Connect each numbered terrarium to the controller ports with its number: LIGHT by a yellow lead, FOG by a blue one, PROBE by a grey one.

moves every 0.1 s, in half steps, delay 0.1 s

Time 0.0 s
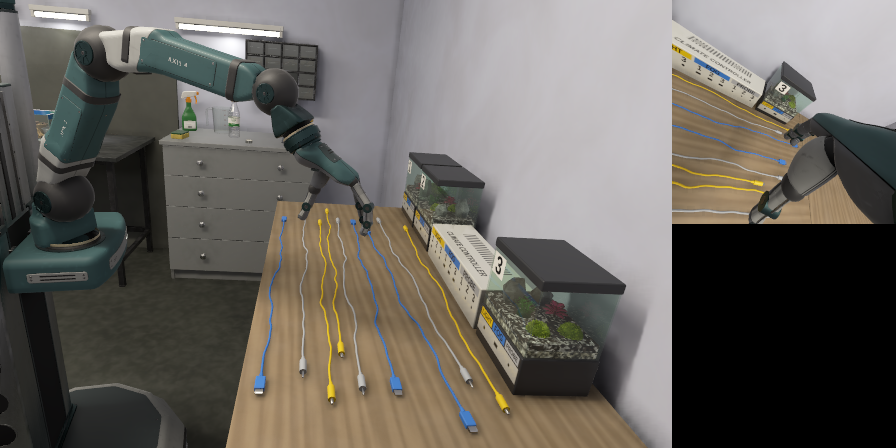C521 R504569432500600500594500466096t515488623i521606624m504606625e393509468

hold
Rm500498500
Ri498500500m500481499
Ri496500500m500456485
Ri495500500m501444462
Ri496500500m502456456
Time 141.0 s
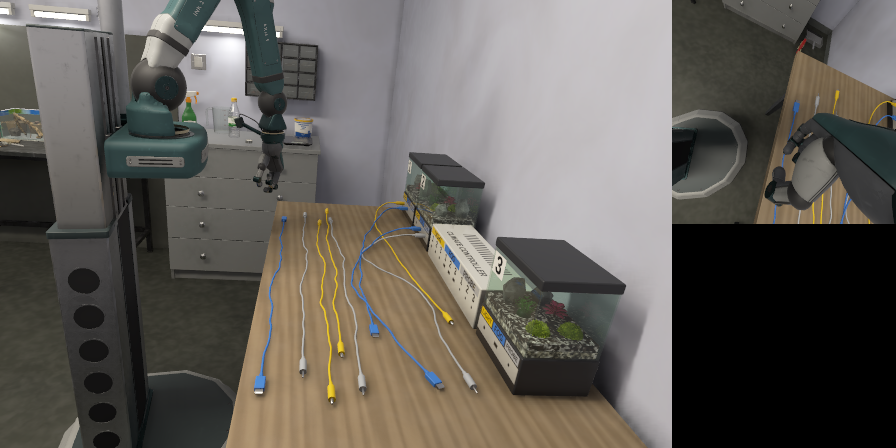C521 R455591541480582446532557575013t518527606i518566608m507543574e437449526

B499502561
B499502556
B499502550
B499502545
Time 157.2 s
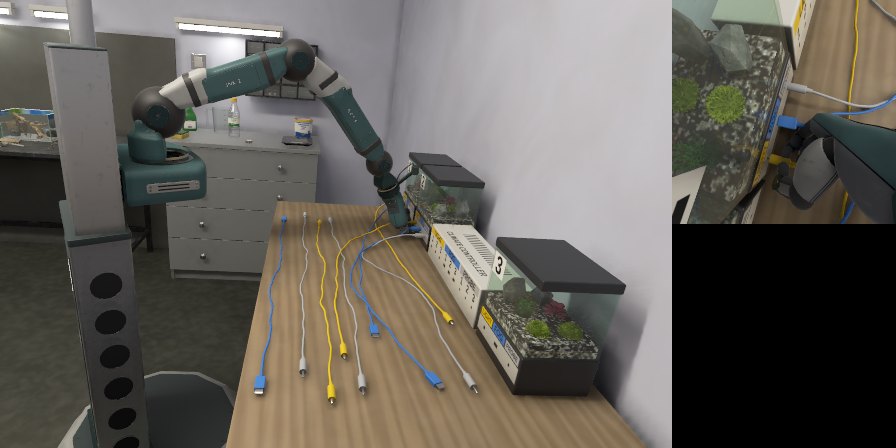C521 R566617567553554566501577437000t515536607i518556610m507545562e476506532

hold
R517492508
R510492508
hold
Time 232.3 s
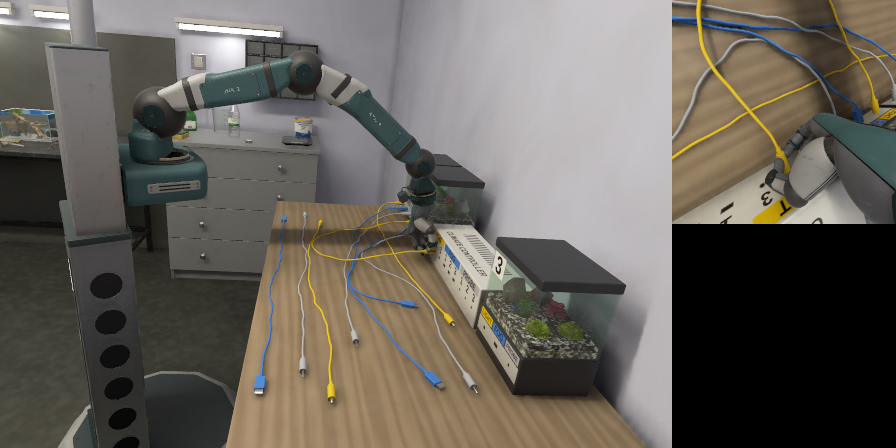C521 R571617511546572448478566572004t524535606i518562609m507545563e483512513

R488486499t495478514i497530516m500500506
R478478499t496478517i499518516m500500506
R468466495500502498500i501505509m500500506
R465460482503512497500t499491505i501500502
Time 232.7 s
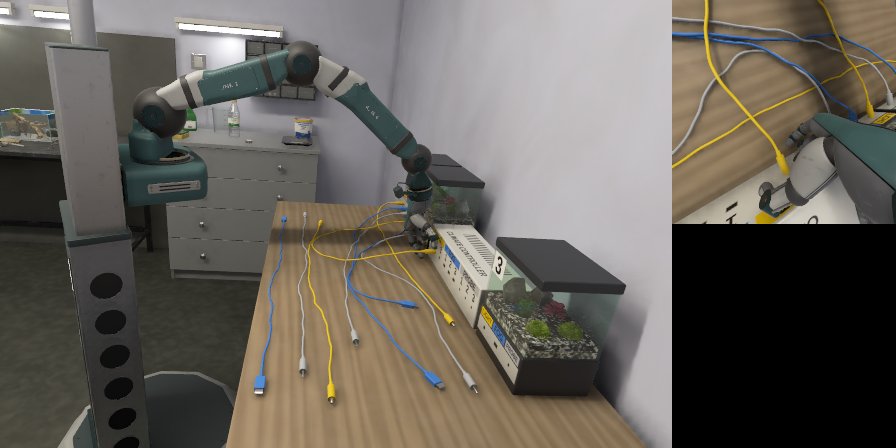C521 R568613511546572448479566572048t518506622i515594625m507544571e481507513

R468462466506524493500t498497501
R475476445508538490500t499499500
R481490428511550486500t498499500
R483498418514556483500
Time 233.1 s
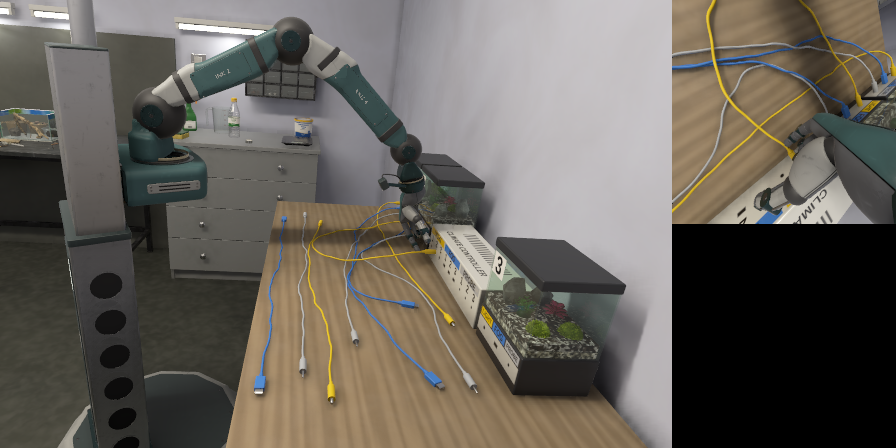C521 R561606502539572442499563578055t516501625i514598625m507544574e476496509

R483500408514558481500i502491502
R486504397516560481500i503479505
R491508383516560481500i501466510
R495512368517560479500i497452514
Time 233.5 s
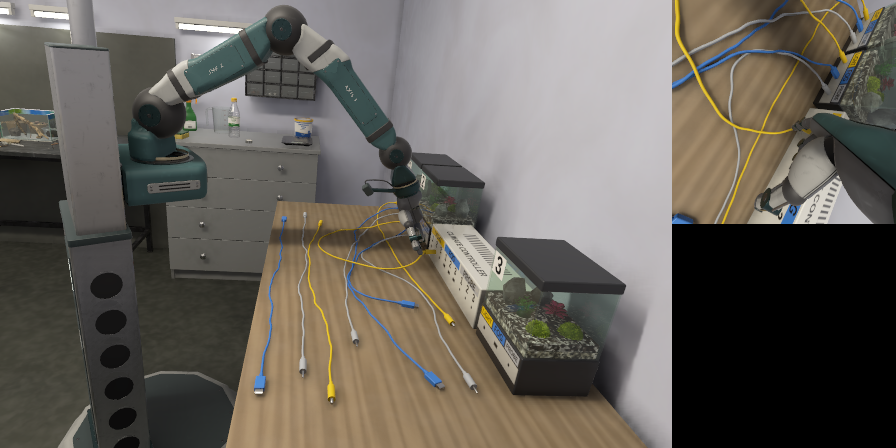C521 R557606491523576439539550577072t515500625i521630610m507544574e472491503

R499514350516562475500i492439517
R497520348518564475500i495466506
R493514384518560475500i499504500
R492510406518554475500i499516500
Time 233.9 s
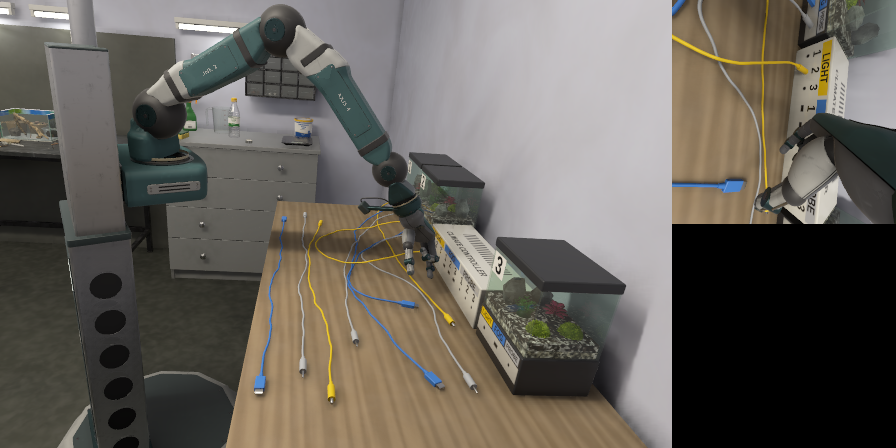C521 R556609466509581443576531557045t515500625i516577626m507544574e472492492

R494512415517548477500i499514499
R496510436514536483500
R497506458507522487500i500502499
R496502479504510493500
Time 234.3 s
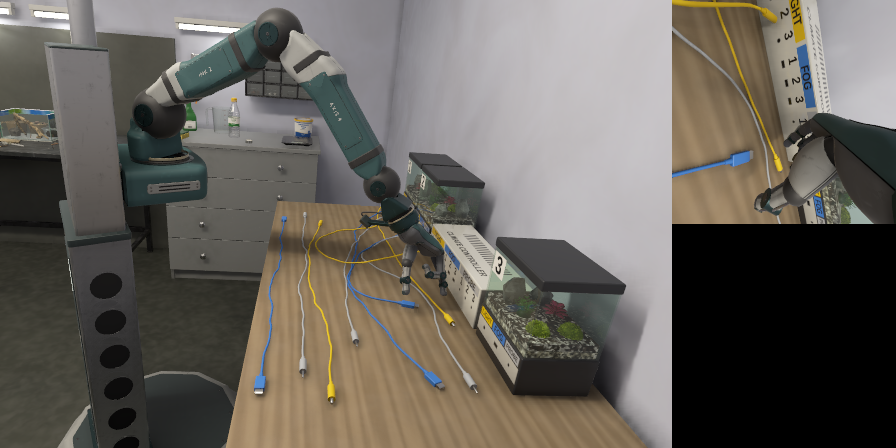C521 R555611452505587451594513533053t515500625i515593626m507544574e471494484

R499502487500504498500
R499500494
R498498498500500500500
hold
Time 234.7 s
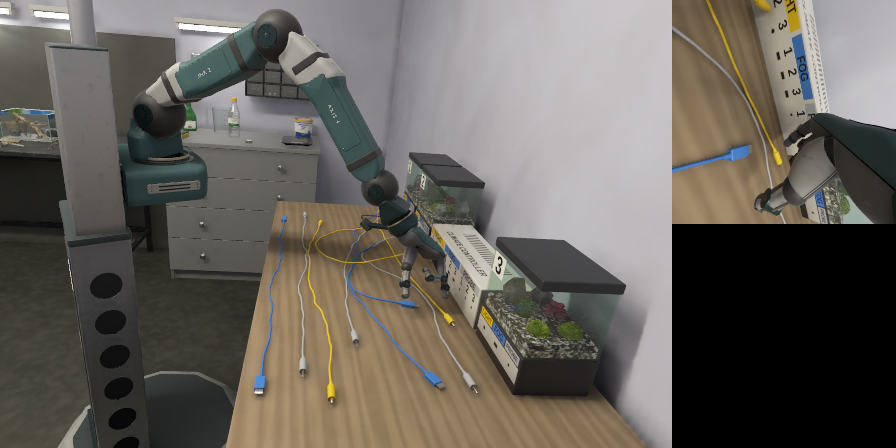C521 R555612450505587451595511530053t515500625i515593625m507544574e471495483

hold
R513518495
R524534493
R520538494
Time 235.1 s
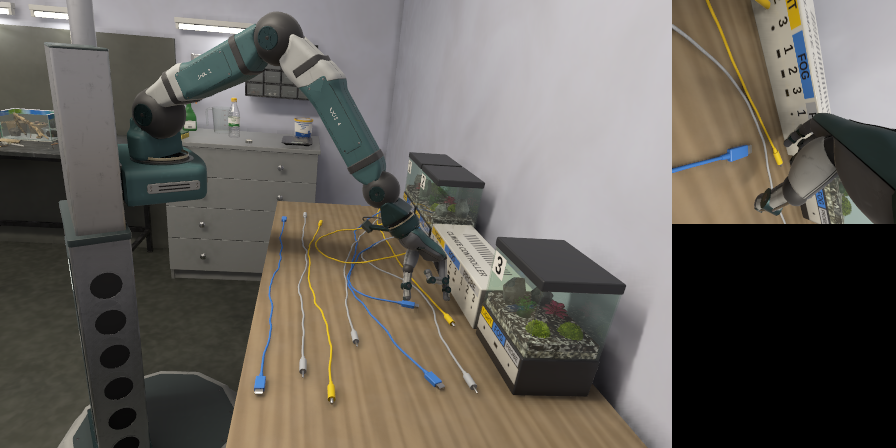C521 R557614449505587451595511530053t515500625i515593625m507544574e472496482

R509530498
R500520500
R498512502
R485506501
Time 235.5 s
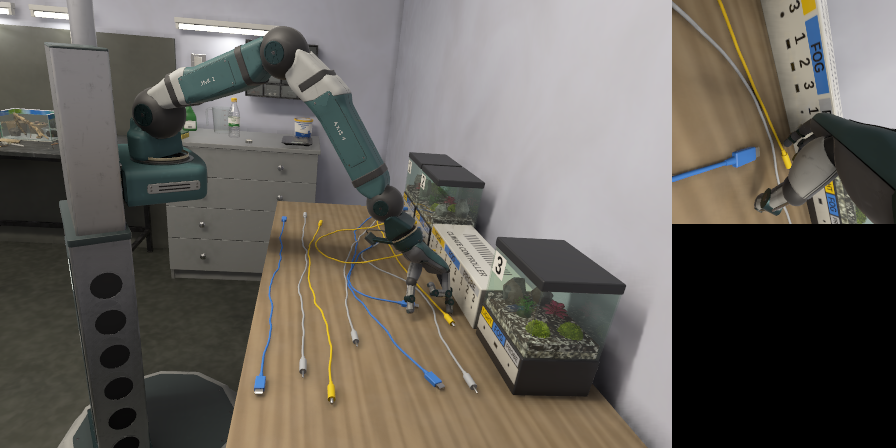C521 R558619448505587451595511530053t515500625i515593625m507544574e475502481

R471502500500502500500
R464500498
R466500499500502500500
R478496499
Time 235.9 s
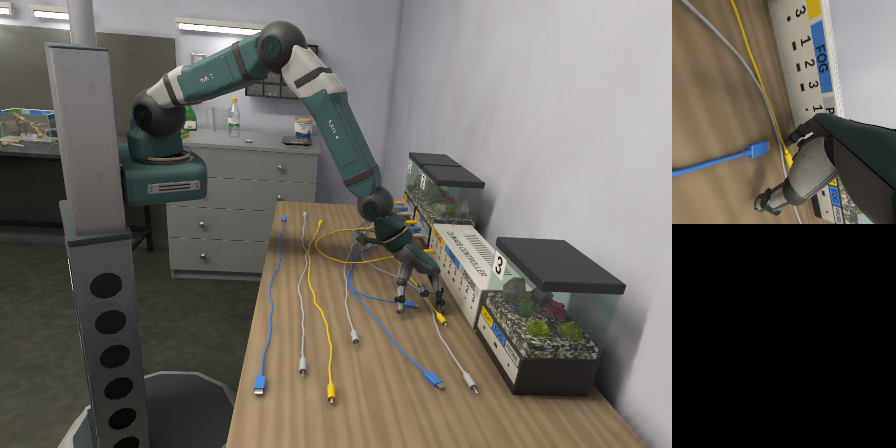C521 R553620448505587451595511529054t515500625i515593625m507544574e473500481

R490494498
hold
hold
hold
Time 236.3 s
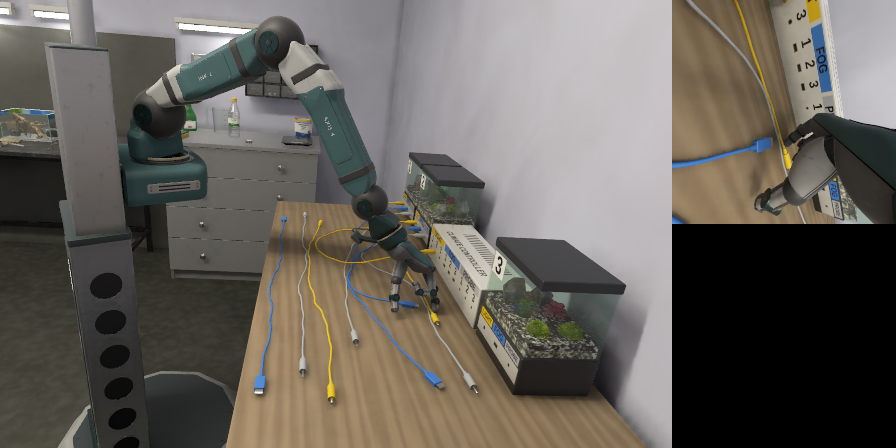C521 R551619448505587451595511528054t515500625i515593625m507544574e472498481

hold
R500492500t500505498i500491493
R502484500t500510492i500487486
R509478496503504497500t500512486i501487483
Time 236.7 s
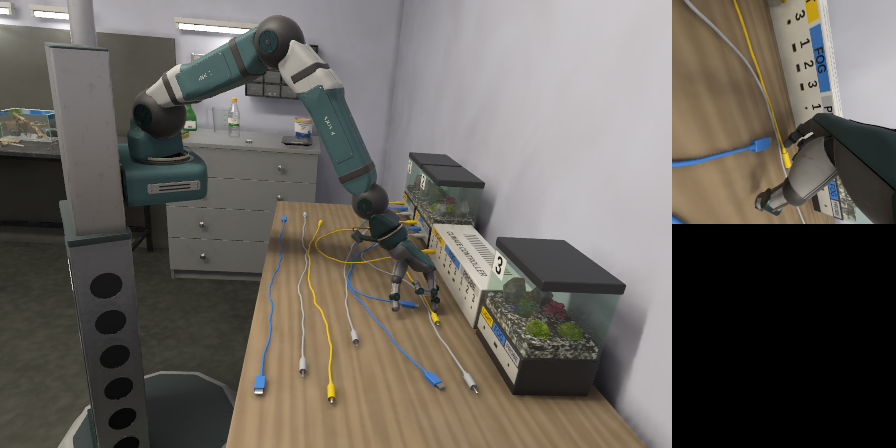C521 R551619448504587451595511528051t515501624i515591625m507544574e472497481

R520478492507510495500t501511484i502491488
R536490485512518492500t501511488i501491495
R547504480515522489500t501512494i501490499
R543510483512518490500i500495500
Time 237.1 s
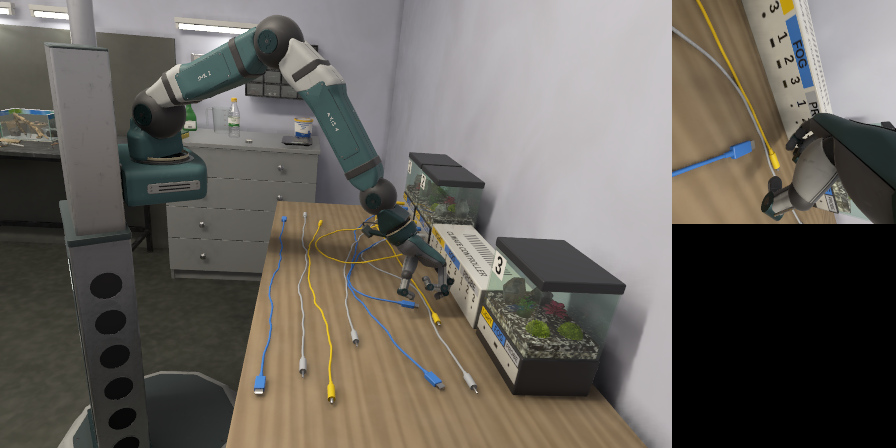C521 R556615446504590456598505520026t516518608i516573608m507544574e472498481

R529508490510512494500i501495500
R513504495505508495500t500499499i500498499
R507502497t501505498i502490496m500500498
Rt501501500i500498500m499500500
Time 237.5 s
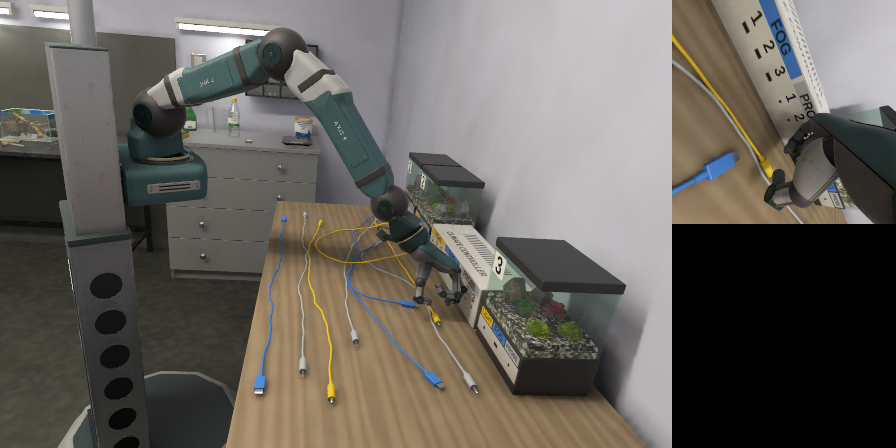C521 R562617444504592461599500511017t517524606i517567607m507544574e474503479

Rt501502501i500500501
Rt500501500i500500501m500500501
Rt500501500i500502500m500500501
R498500500i500501500
R496500491501502504500
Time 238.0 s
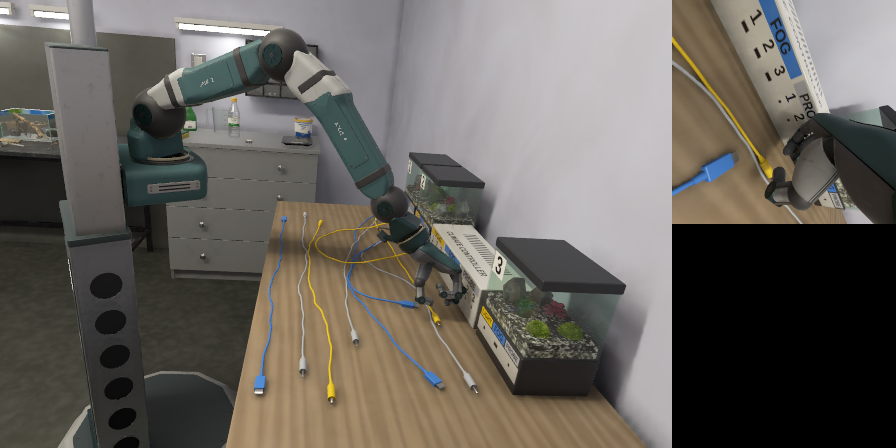C521 R562617444505592461599500511012t517527606i518564607m506544574e474503479

R492502480504504511500
R485504464506504518500
R480506453507506522500
R480512451507506522500
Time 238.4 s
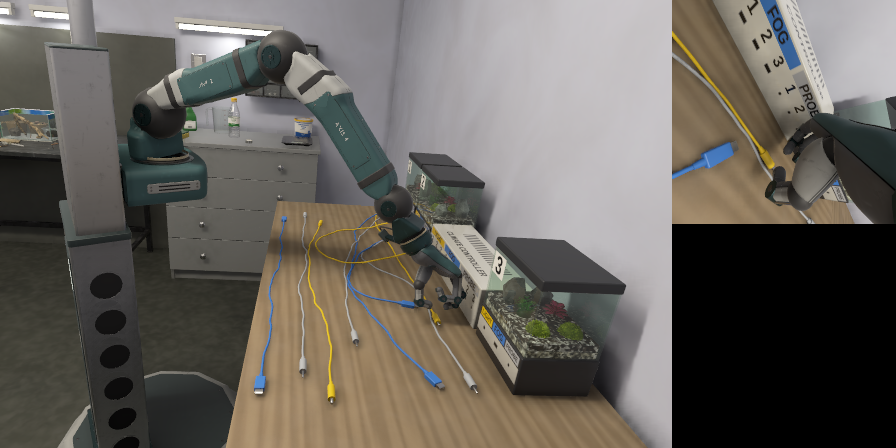C521 R560618440497593464599507509012t517528606i518566607m506544574e474504477

R482520459508506518500
R489524475506504511500
R496522491
R498516498
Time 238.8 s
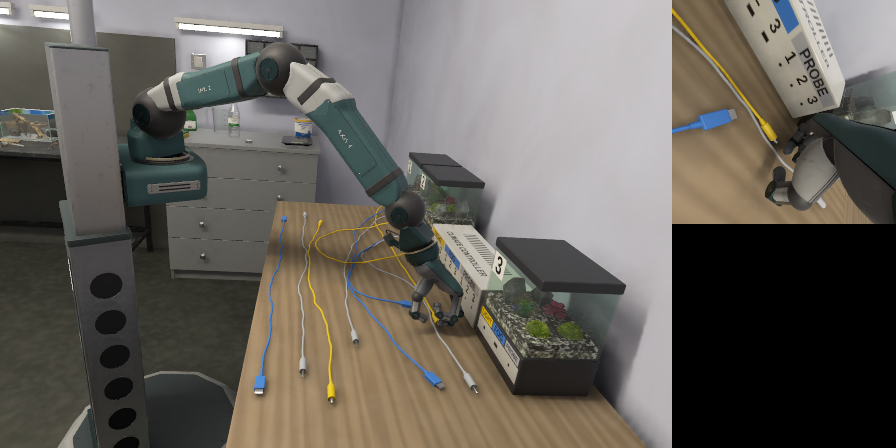C521 R556621432483594469598520506012t517528606i518566607m506544574e475510472

R498512498
R492506498500500500500
R482502500
R469500501500502500500
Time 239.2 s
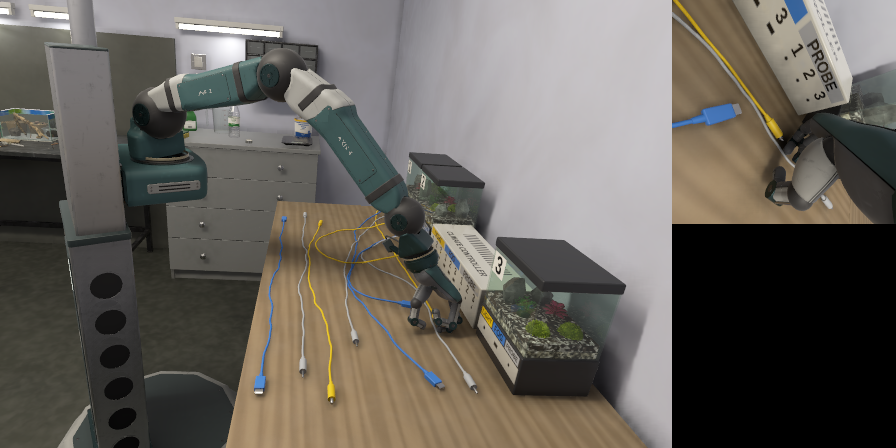C521 R555624432483593469598520506012t517528606i518566607m506544574e475512472

R465500501
R469500501500502500500i499500501
R477500501500502500500
R485502501
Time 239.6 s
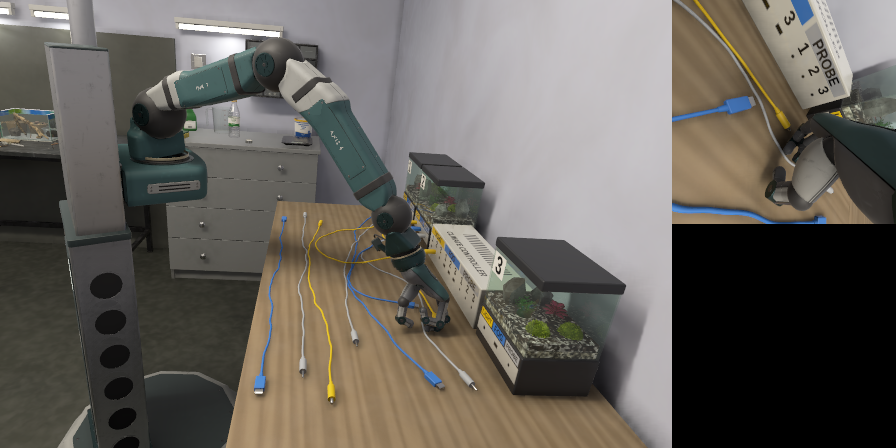C521 R549624432483593469598520505013t517528606i518566607m506544574e473507471

R494502499
hold
hold
hold
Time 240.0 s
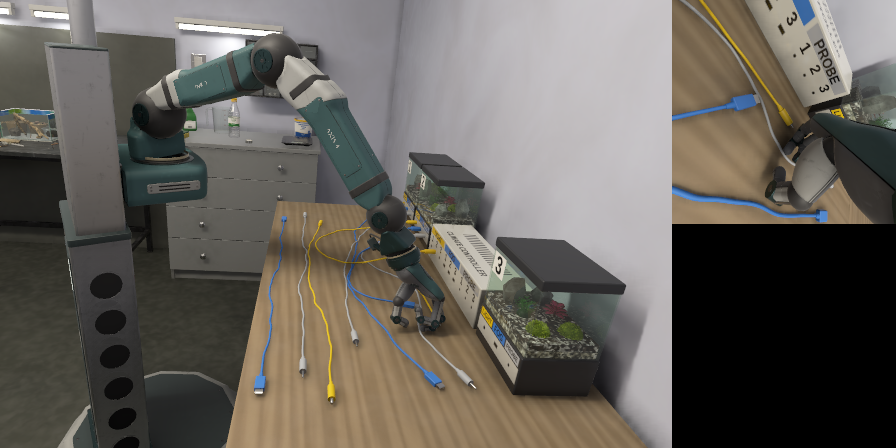C521 R547624432483593469598520504012t517528606i517566608m506544574e472506471

R500494500
R500484502
R505474505498498498500
R513470513497498493500
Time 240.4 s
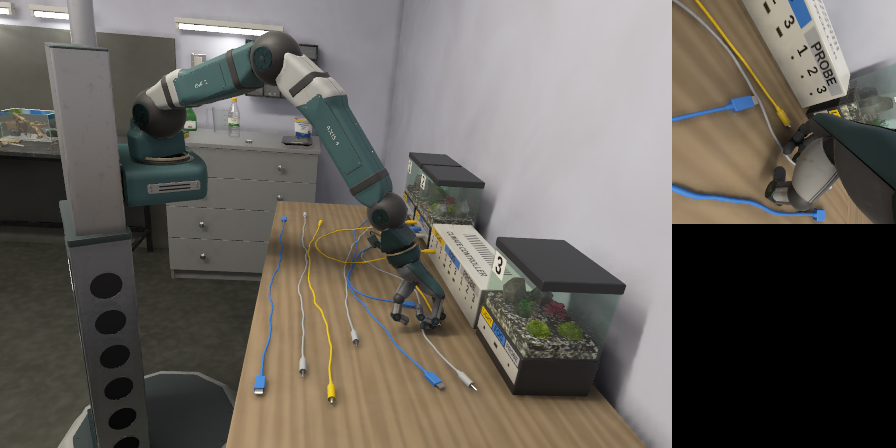C521 R547622432483593469598520504013t517528606i517566608m506544574e472505472

R527476528494496489500
R538484541493492484500
R545492547492492480500
R545496547492492480500
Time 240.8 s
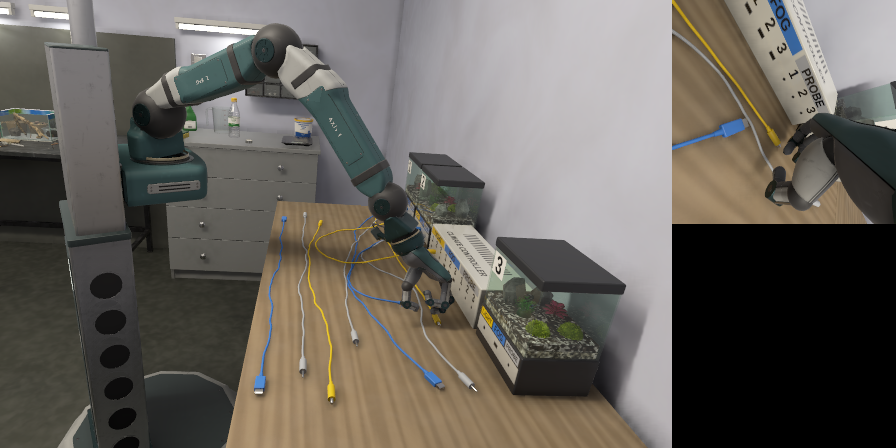C521 R554617438493593465599510508013t517528606i517566608m506544574e472501475

R533500536495494485500
R522500523496496489500
R512500513
hold
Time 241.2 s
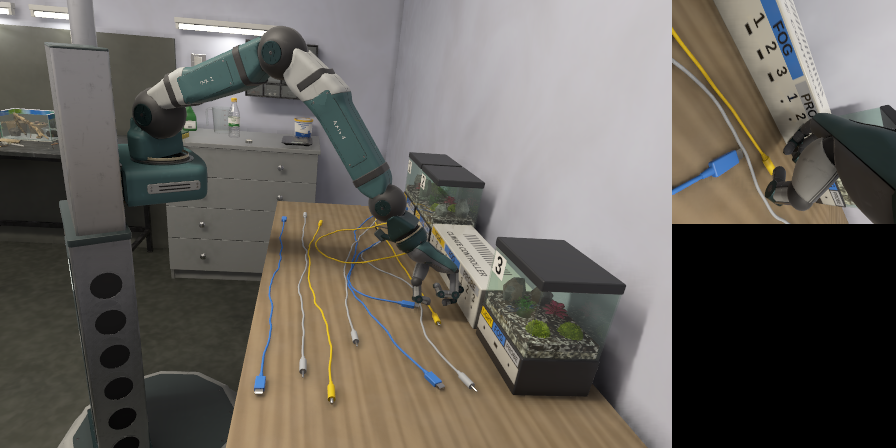C521 R561617445504592461599500512013t517528606i517566608m506544574e474502479

R502500502
hold
hold
R500512498
R501524496
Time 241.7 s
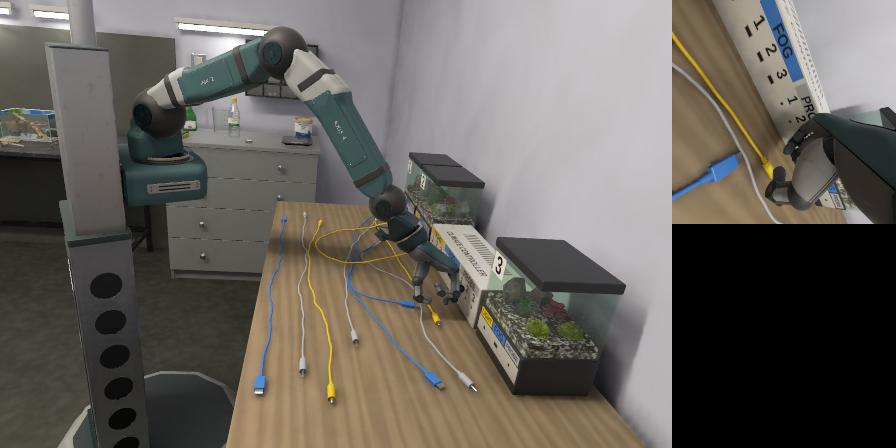C521 R561617445504592461599500512013t517528606i517566608m506544574e474502479

R501530494
R501528494
R500524498
R500518500
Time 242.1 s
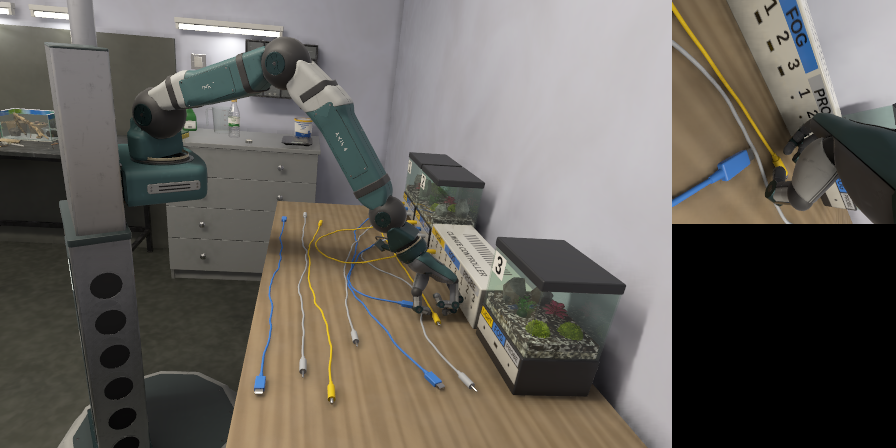C521 R561623444504592461599500511013t517528606i517566608m506544574e476507478

R500512500
R500506500
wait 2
Rt500505500i500495500
hold
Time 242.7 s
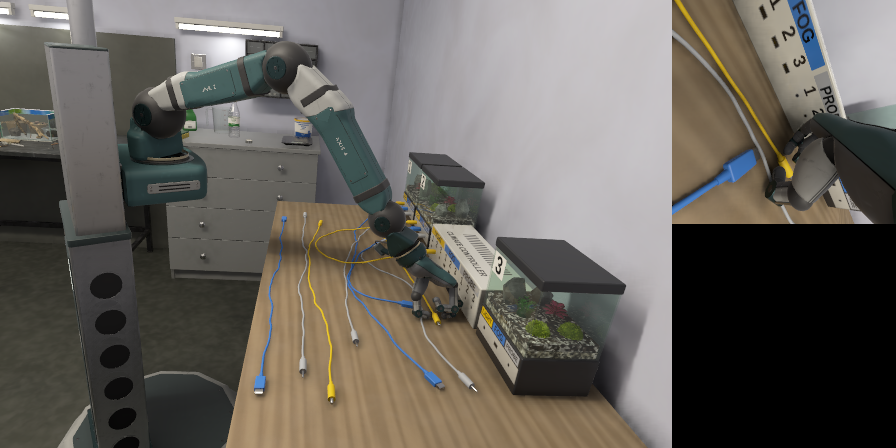C521 R561625444505592461599500511012t517527606i517566608m506544574e477509478

hold
Ri500495500
Rt500502500
Rt500498500i500495500
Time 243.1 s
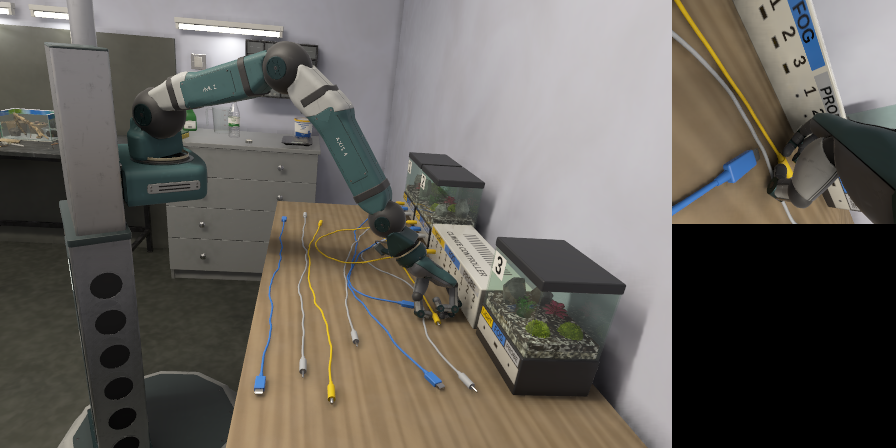C521 R562625444505592461599500511006t517532606i518561607m506544574e477509478

Rt500496500i500496500
Ri500496500
Ri500496500
Ri500496501
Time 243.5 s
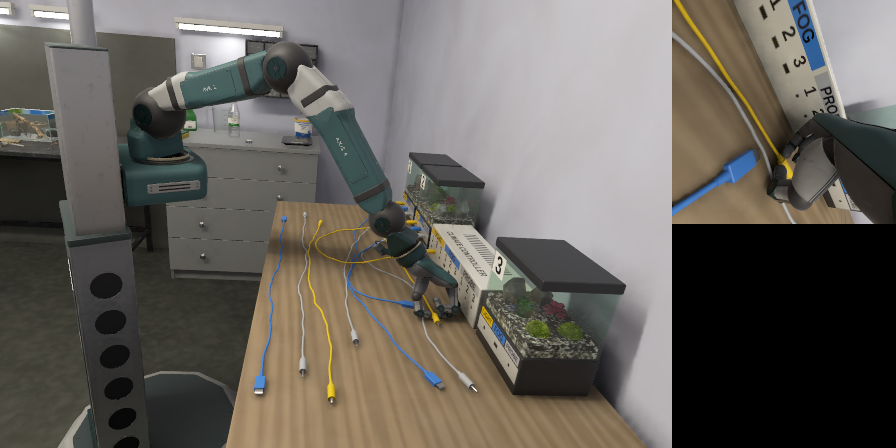C521 R562625444505592461599500512006t517530606i519557607m506544574e477509478

Ri500496501
Ri500496500
Ri501496500
Rt500501500i500499500
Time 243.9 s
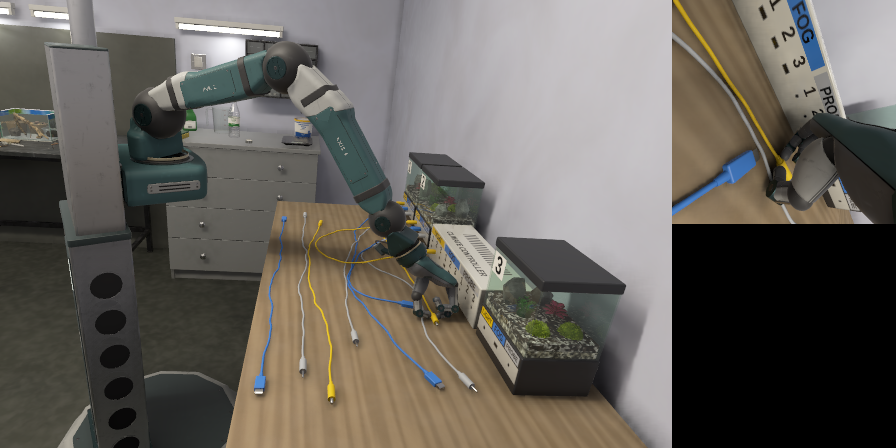C521 R562625444505592461599500512005t517528606i519553608m506544574e477509478

Rt501510496i501492495m500500498
Rt502520491i503485489m500500497
Rt503525486i505479483m500500497
Rt503524485i505478482m500500497
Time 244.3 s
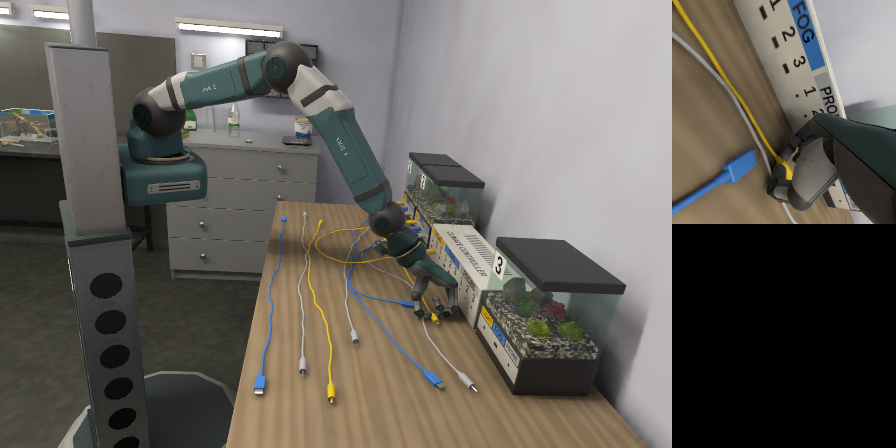C521 R562625444504592461599500511003t517530606i519553607m506544573e477509478

Ri506477482m500500497
Rm500500497
Rt503522485m500500497
hold
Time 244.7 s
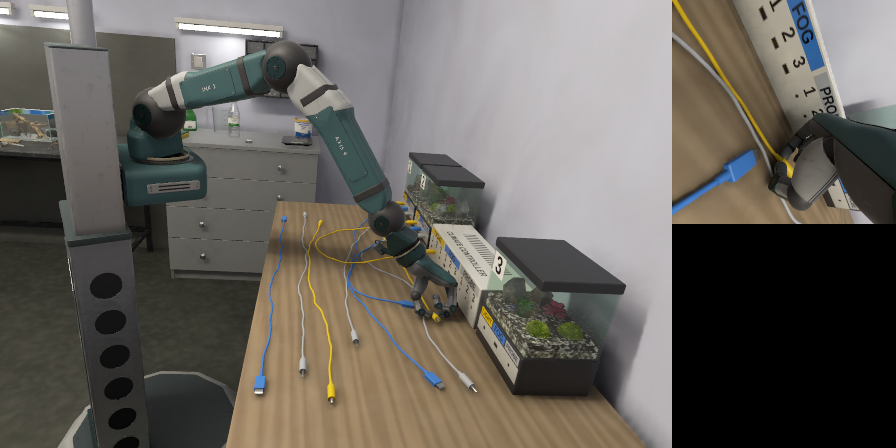C521 R561625444505592461599500511000t518534606i519553608m506544569e477509478

Ri506476481m500500497
hold
Rm500500497
hold
R498502498
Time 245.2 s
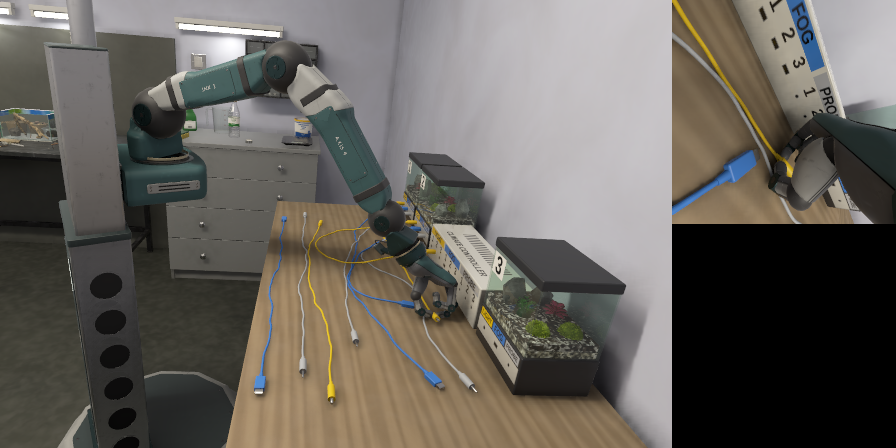C521 R561625444505592461599500512000t519534606i519554609m506544565e477508478

R496492499m500501498
R494478507500498502500
R490462518497492505500t502520486i506477481
R489450539493482513500t501516489i505480485m500501499
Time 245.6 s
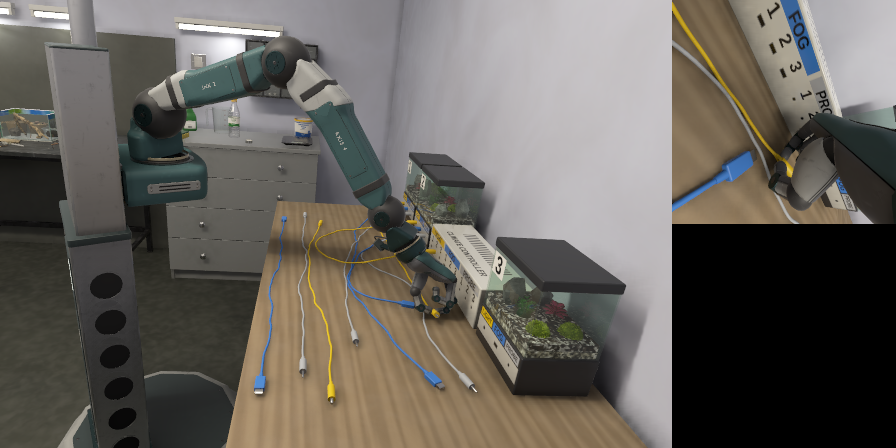C521 R561622446504592461599501513000t519535606i519554609m506545563e476506479

R488444563490470518500t501512492i504483488m500501498
R492442582487462522500t500510493i503485490
R496444591486458526500t501513492i504483488m500500499
R499456596486454528500t501515490i505481486m500500501
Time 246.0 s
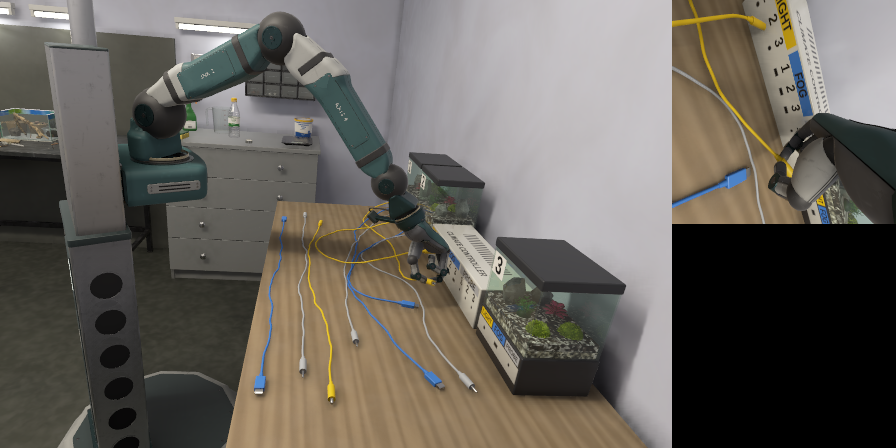C521 R558610459502589454592516535001t518534607i519554609m506546561e472496486

R500470600486450528500t502518488i505479484
R500484604486450526500t502520486i506478482
R498496604486448526500t502522485i506476480
R498502604487448524500t502521486i506477481
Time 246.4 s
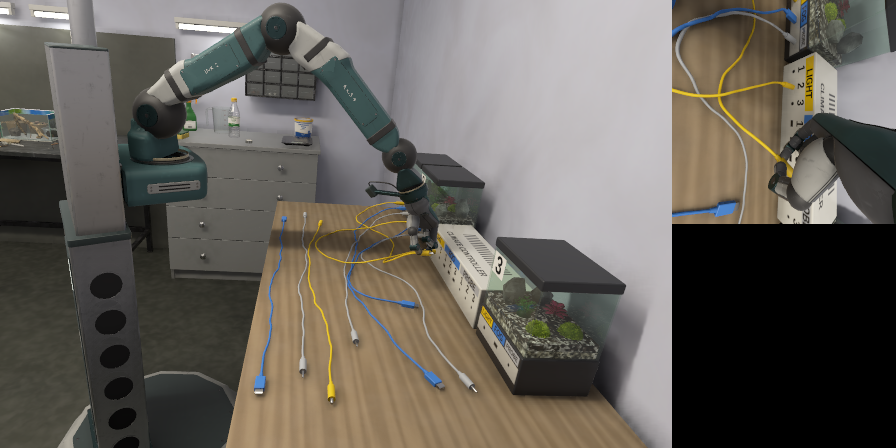C521 R558604480504584446569537562001t518534607i519554609m506546562e472491496

R498508604489448524500
R502518603489448524500t501517488i505479484
R509532600489446522500t501513491i504483487m500500499
R516544596489448520500t501514491i504482487
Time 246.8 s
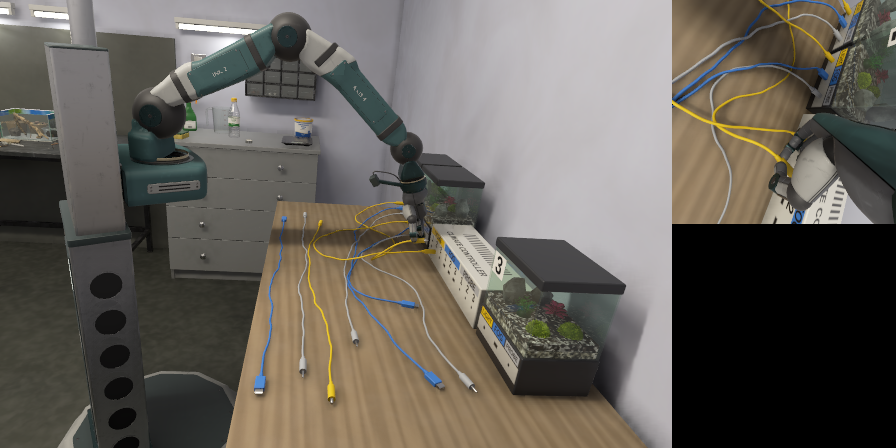C521 R558606501512580441533553579000t518534607i519554609m506546562e474494506

R520548588492454519500t502516489i505480485m500499500
R517542573493462515500t502519488i505478483
R510530549496474509500t502521486i506477481m500500501
R504516528499486506500t502522485i506476480m500500501
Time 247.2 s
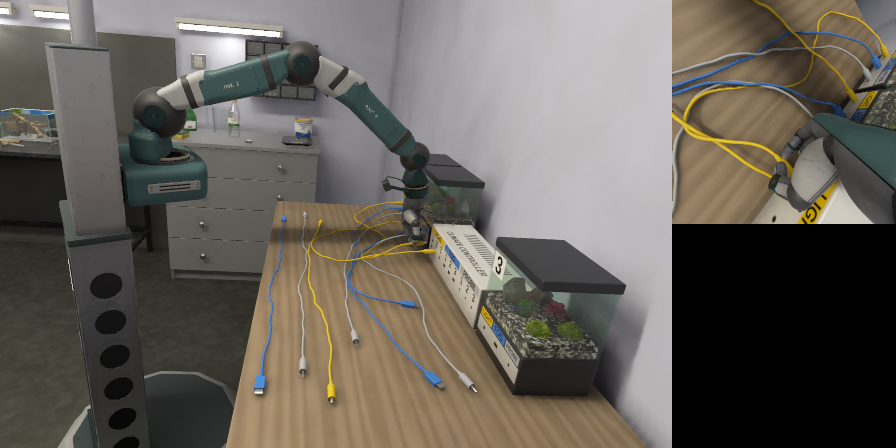C521 R562616518521579442500559580000t518534607i519554609m506545562e481507516

R501506513500494502500
Rt502518488i505478483
R500500500t501515490i504481486m500501499
Rt500510493i503485489m500501498
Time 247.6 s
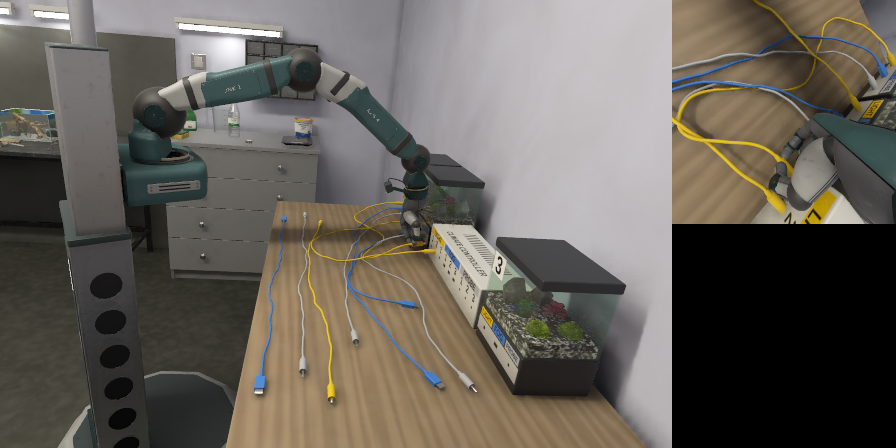C521 R562617521522579442495560580000t518534607i519554609m506545562e482510518

Rt500509494i503486491m500500499
hold
R500500500
hold
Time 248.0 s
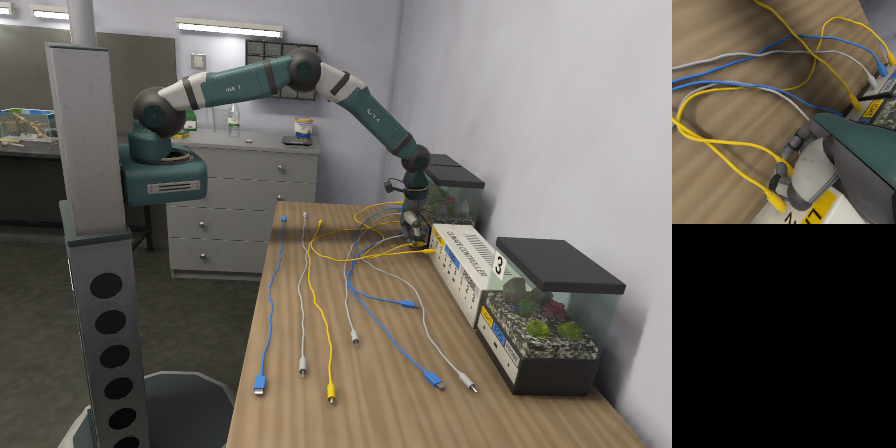C521 R562617521522579442495560580001t517534607i519554609m506545561e482510518

hold
R504504499500502500500
R509506498500502498500m500500501
R511504498500502498500
R510500500
